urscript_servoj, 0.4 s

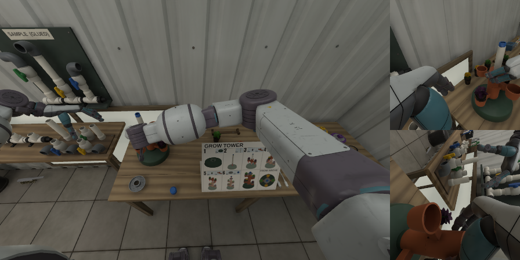R joints 87 7 -103 101 17 -65 28, 619 268 212, 64 -20 -74, 29 96 -1, 56, tips 21 19 153, 30 95 155, 5 95 155. L joints 37 70 -23 81 111 -71 -29, 613 539 282, -21 -37 -90, -87 50 0, 119, tips 22 14 152, 30 -130 154, 6 -130 154. Torso joints 548. Base. Camera 134 -3 785, 66 -2 -75, -4 -100 0
servoj([1.5117, 0.1192, -1.8022, 1.7658, 0.3008, -1.1307, 0.4966]) # right
rq_move(135) # right
set_thumb([0.021, 0.019, 0.153]) # right
set_index([0.030, 0.095, 0.155]) # right
set_middle([0.005, 0.095, 0.155]) # right
servoj([0.6510, 1.2158, -0.3958, 1.4106, 1.9395, -1.2426, -0.5023]) # left
rq_move(0) # left
set_thumb([0.022, 0.014, 0.152]) # left
set_index([0.030, -0.130, 0.154]) # left
set_middle([0.006, -0.130, 0.154]) # left
set_torso([0.548])
set_base([0.000, 0.000, 0.0000])

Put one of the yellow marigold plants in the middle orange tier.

servoj([1.5379, 0.1047, -1.7645, 1.8485, 0.3769, -1.2074, 0.5098]) # right
rq_move(117) # right
set_thumb([0.022, 0.015, 0.153]) # right
set_index([0.030, 0.100, 0.155]) # right
set_middle([0.005, 0.101, 0.155]) # right
servoj([0.6499, 1.2142, -0.3975, 1.4085, 1.9385, -1.2428, -0.5032]) # left
set_base([0.000, 0.000, 0.0001])
